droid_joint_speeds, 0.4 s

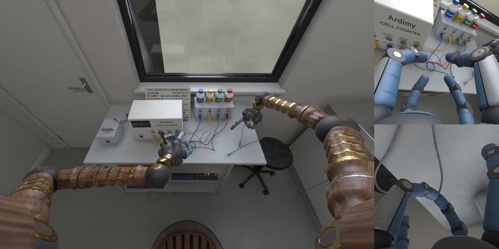R joints 43 73 -108 56 84 -59 0, 827 -440 897, 12 0 -99, 95 29 12, 0, tips 0 -9 164, 116 0 177, 0 5 165, -116 0 177. L joints 58 54 -128 140 -19 -82 -120, 553 38 1093, 85 -23 -48, 37 -40 84, 57, tips 0 38 178, 38 0 179, 0 -38 179, -38 0 179. Torso joints 515. Base. Head 0 50. Camera 115 -1 1755, 64 0 -77, 0 -100 0

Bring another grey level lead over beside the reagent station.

[-0.19, -0.15, 0.10, -0.41, 0.02, 0.14, -0.37, 1.00, 0.000, 0.000, 0.000, 0.000, 0.000, 0.000, 0.000, 0.000, 0.000, 0.000, 0.000, 0.000, 0.00, 0.00, 0.00, 0.00, 0.00, 0.00, 0.00, 0.71, 0.000, 0.000, 0.000, 0.000, 0.000, 0.000, 0.000, 0.000, 0.000, 0.000, 0.000, 0.000, 0.000, 0.000, 0.000, 0.000, 0.00, 0.00]
